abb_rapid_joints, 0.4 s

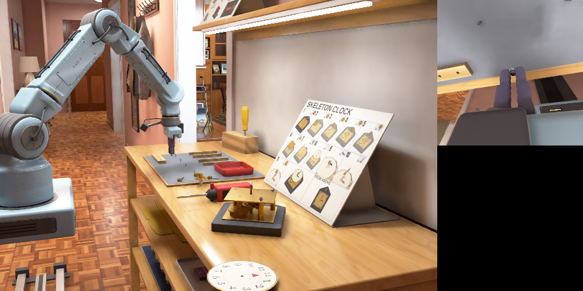R joints -37 40 -10 99 -3 49 9, 523 263 78, 0 0 -100, -1 -100 0, 8. Torso joints 503. Base. Camera 171 -1254 387, 32 93 -19, 94 -33 0
MoveAbsJ [-36.9,39.6,-10.5,98.8,-3.4,49.2,9.4], vmax, fine, tool0;
g_MoveTo 7.8;
Set_torso [503.4];
Set_base [0.0,0.0,0.0];

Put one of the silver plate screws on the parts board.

MoveAbsJ [-45.9,46.5,-10.5,86.6,-4.6,55.5,17.6], vmax, fine, tool0;
g_MoveTo 0.0;
